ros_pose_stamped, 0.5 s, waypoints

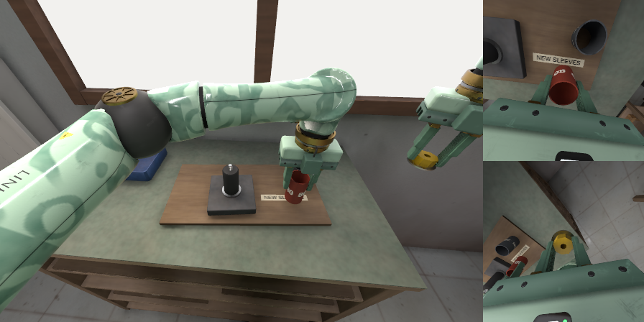R 536 -334 192, 0 0 -100, -43 -90 -1, 33. L 523 -97 96, 0 1 -100, 0 -100 -1, 44. Base. Head 6 41. Camera 229 8 414, 75 8 -66, 10 -99 0
right_pose: {position: {x: 0.5362, y: -0.3338, z: 0.1916}, orientation: {x: -0.975, y: 0.221, z: -0.001, w: 0.002}}
right_gripper: {position: 0.0327}
left_pose: {position: {x: 0.5232, y: -0.0974, z: 0.0955}, orientation: {x: -1.000, y: 0.000, z: -0.002, w: 0.004}}
left_gripper: {position: 0.0436}
base: {forward: 0.0000, left: 0.0000, turn_left: 0.000}
head: {pan: 0.102, tilt: 0.714}

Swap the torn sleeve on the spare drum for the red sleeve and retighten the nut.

right_pose: {position: {x: 0.5360, y: -0.3338, z: 0.1918}, orientation: {x: -0.975, y: 0.221, z: -0.002, w: 0.002}}
right_gripper: {position: 0.0000}
left_pose: {position: {x: 0.5259, y: -0.0624, z: 0.1892}, orientation: {x: -1.000, y: 0.000, z: -0.001, w: 0.005}}
left_gripper: {position: 0.0378}
base: {forward: 0.0002, left: 0.0001, turn_left: 0.000}
